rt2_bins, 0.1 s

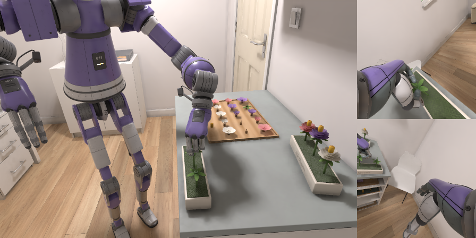R 379 -302 273, 0 0 -100, 100 0 0, 96, tips 15 -12 123, 21 106 124, 4 106 125, -13 107 122. L 550 73 114, 0 0 -100, -59 81 0, 12, tips 18 -27 107, 18 -64 108, 6 -44 70, -10 -41 62. Base. Camera 994 -301 542, -72 52 -47, 61 79 -6

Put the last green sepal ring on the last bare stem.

0 128 128 128 128 128 128 0 128 128 128 128 128 128 128 128 128 128 128 128 128 128 128 128 128 128 224 128 128 128 128 128 128 128 128 128 128 128 128 128 128 128
